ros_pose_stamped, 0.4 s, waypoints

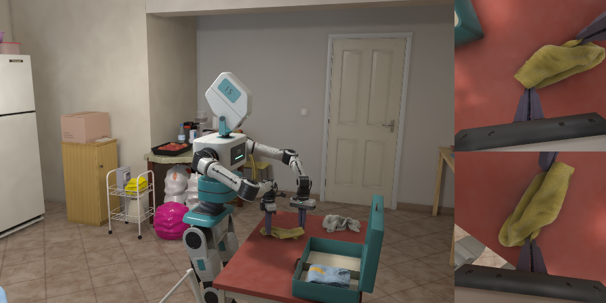R 335 -33 35, 0 0 -100, 58 -82 0, 4. L 492 70 42, 0 0 -100, -100 9 0, 3. Base. Camera 975 -1963 895, -41 89 -21, 91 42 0
right_pose: {position: {x: 0.3350, y: -0.0325, z: 0.0345}, orientation: {x: -0.953, y: -0.303, z: 0.000, w: 0.001}}
right_gripper: {position: 0.0040}
left_pose: {position: {x: 0.4916, y: 0.0705, z: 0.0416}, orientation: {x: -0.673, y: 0.740, z: 0.000, w: 0.001}}
left_gripper: {position: 0.0030}
base: {forward: 0.0000, left: 0.0000, turn_left: 0.000}

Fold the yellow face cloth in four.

right_pose: {position: {x: 0.3603, y: -0.0479, z: 0.0768}, orientation: {x: -0.936, y: -0.352, z: -0.014, w: -0.004}}
right_gripper: {position: 0.0000}
left_pose: {position: {x: 0.5018, y: 0.0694, z: 0.1000}, orientation: {x: -0.725, y: 0.688, z: -0.014, w: 0.016}}
left_gripper: {position: 0.0000}
base: {forward: -0.0001, left: 0.0000, turn_left: 0.000}
